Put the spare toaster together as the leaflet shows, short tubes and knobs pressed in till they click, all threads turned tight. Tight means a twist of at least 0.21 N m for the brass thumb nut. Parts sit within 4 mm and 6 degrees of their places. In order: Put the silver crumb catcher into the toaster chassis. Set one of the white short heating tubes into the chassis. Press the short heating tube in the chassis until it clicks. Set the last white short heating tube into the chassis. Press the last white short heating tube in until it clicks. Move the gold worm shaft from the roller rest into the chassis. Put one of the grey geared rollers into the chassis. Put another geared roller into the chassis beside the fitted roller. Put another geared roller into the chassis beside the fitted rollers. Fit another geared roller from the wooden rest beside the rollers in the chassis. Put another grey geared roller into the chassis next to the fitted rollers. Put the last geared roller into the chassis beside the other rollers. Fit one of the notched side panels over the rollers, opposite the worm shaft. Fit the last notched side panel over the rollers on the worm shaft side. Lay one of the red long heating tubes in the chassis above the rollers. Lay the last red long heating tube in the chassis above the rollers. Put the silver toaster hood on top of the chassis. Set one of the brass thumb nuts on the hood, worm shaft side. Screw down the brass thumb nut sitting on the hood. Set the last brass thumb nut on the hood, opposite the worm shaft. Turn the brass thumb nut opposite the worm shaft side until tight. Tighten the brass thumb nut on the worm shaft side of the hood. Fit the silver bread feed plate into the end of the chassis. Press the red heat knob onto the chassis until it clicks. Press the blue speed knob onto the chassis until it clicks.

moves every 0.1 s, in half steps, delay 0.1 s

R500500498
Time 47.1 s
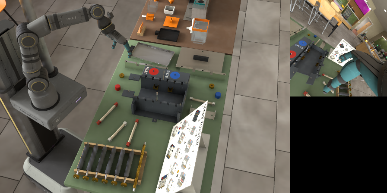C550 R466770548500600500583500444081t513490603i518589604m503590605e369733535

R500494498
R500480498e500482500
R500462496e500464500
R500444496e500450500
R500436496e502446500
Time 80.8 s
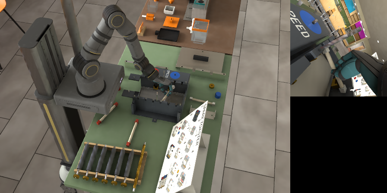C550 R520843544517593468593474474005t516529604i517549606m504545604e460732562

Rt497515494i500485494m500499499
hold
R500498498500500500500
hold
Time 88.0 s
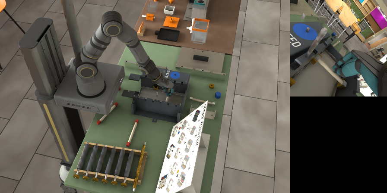C550 R521838544500600499597500475000t512535604i518544605m503544605e456724543

R522420502498480500500i499513500m500513500
R528442501498474502500m501508500e466486515
R532450501498472502500e477494532
R538458501496466500500e491502542
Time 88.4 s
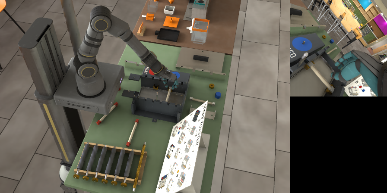C550 R524828544499600498599501485021t512522604i518556605m503556605e449721544

R546466503496460498500e505506532
R548476501494456498500
R548480497494456500500
R556484497492448498500
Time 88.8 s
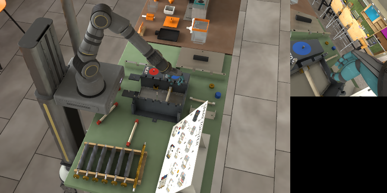C550 R532822545500600495599500510023t513522604i518557605m504557605e450722549

R576488499490430498500
R594494502488410496500
R608500500488398492500
R610508500490394490500
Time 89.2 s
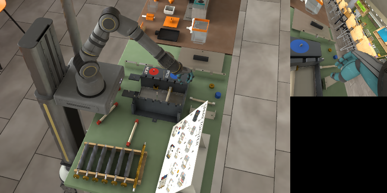C550 R547821545505599490585501553023t513522604i518557605m504557605e462728549

R610526498492396488500
R598550498492404490500
R578580497496422490500
R554606497498446492500
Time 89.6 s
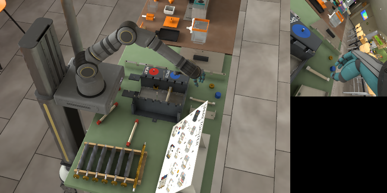C550 R564827545516598491544501590023t513522604i518557605m504557605e479746543

R530626499500470494500
R514626498500486496500
R504606500
R500576500
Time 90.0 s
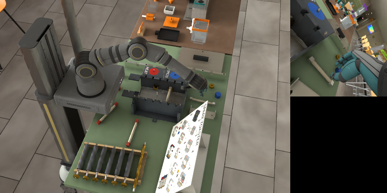C550 R568845545519598493532500595023t513522604i518557605m504557605e486759540

R500544498
hold
hold
hold
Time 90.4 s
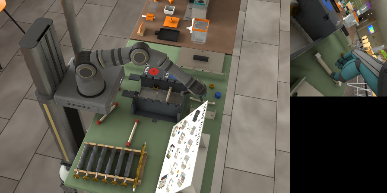C550 R568853545520598493532500595023t513522604i518557605m504557605e488766539

hold
R500514498
R500528496
R500540496
R500540496
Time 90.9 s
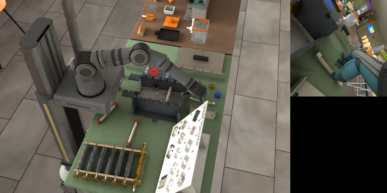C550 R568855545520598493532500595023t513522604i518557605m504557605e488768539

R500528498
hold
hold
Rt500503500i500497500m500497500
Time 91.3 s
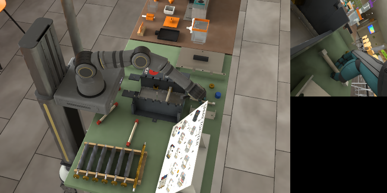C550 R568860544520598493532500595023t513522604i518557605m504557605e489772538

Rt500505500i500495500m500495500
Rt500505500i500495500m500495500
Rt500504500i500494500m500495500
Rt500504500i500494500m500495500
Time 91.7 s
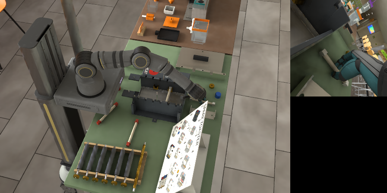C550 R568860544520598493532500595014t513526604i517552605m504553605e489772538

Rt500504500i500494500m500495500
Rt500501500i500498500m500495500
Rt500502499i500497499m500499499
Rt501509497i500494497m500498498
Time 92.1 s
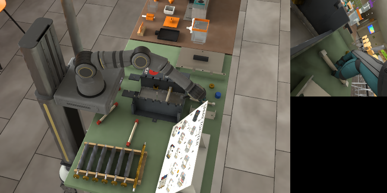C550 R568860544520598493532500595009t513527605i518549606m504548606e489772538

Rt502516495i499490496m500497498
Rt502519493i499488495m500495498
hold
Rt502517494
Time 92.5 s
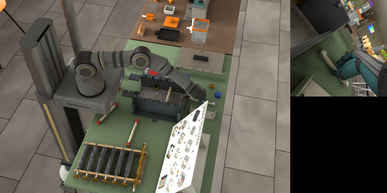C550 R568860544520598493532500595007t513529604i517548605m503548605e489772538

hold
hold
R500478498
R500454498
R500418500
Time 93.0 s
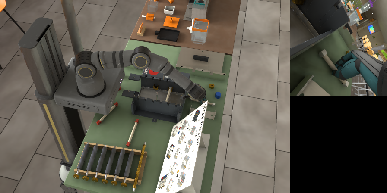C550 R568860544520598493532500595006t513529604i517548605m503548605e489771538

R498390500
R498372500
R498370498
R500390498
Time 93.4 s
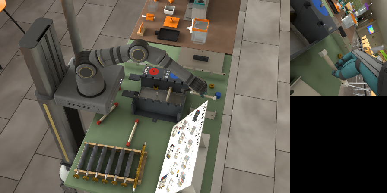C550 R568844544520598493532500595006t513529604i517548605m503548605e486761540

R500418500
R500452500
R500476498
hold
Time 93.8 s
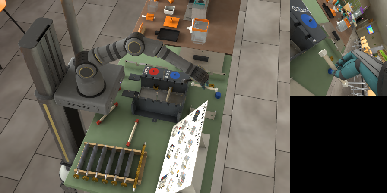C550 R568829544520598493532500595006t513529604i517548605m503548605e483753541

hold
hold
hold
B496499500
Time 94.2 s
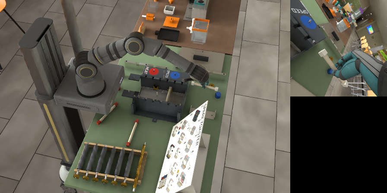C550 R568828544520598493532500595006t513529604i517548605m503548605e483753541

B486497500
B471494500
R492494500 B458491500
B449490500
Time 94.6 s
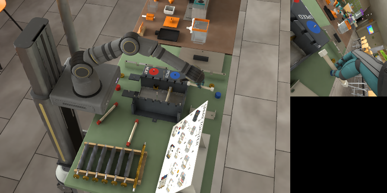C550 R560829545520598493532500595006t513529604i517548605m503548605e477753541

B445489500
B446489500
B451490500
B461492500
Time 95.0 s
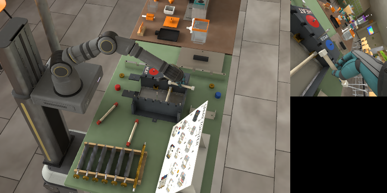C550 R535828546520598493532500595006t513529604i517548605m503548605e453752543

B475495500
B490498500
hold
hold
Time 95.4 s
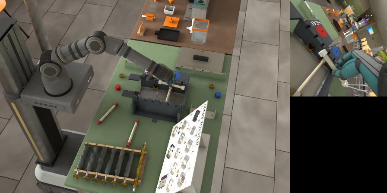C550 R526828547520598493532500595006t513529604i517548605m503548605e441753544

hold
hold
hold
hold
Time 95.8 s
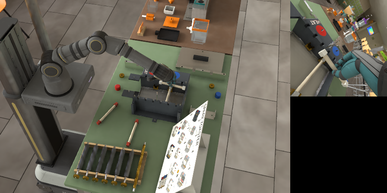C550 R526828547520598493532500595006t513529604i517548605m503548605e442752544

R484498500500508500500
R466498499502516500500
R438498501504530498500
R414498502506544498500t501517494
R394498504506562496500
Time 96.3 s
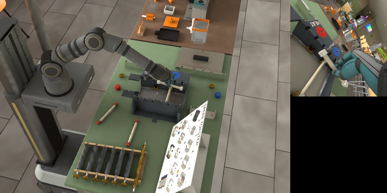C550 R522828547520598493539499592006t513529604i517548605m503548605e438747545

R386498506506574496500
R400502508506580496500
R428506509506580498500
R466514509504576498500
